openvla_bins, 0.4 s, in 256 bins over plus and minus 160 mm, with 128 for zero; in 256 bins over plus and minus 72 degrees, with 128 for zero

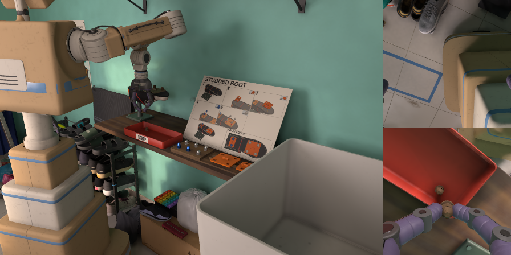R -227 -85 1375, -2 93 36, -99 -6 11, 8, tips 0 -12 145, 0 12 146. L -743 9 1518, 0 94 35, 97 9 -24, 126, tips 0 75 146, 0 -74 147. Base. Camera 1269, 0 -94 -35

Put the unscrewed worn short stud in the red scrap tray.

127 163 136 127 176 146 0 128 128 128 128 128 128 128 128 128 128 128 128 255 128 128 128 128 128 128 128 128 128
